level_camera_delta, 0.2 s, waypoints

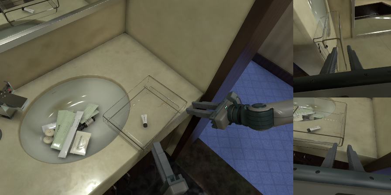R 262 732 483, -59 64 49, 64 0 77, 32. L 109 715 299, -34 1 94, 0 -100 1, 32. Camera 1614, 9 81 58, 99 -11 0

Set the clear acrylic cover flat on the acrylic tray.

R523492481500501500500 L514500465500501500500
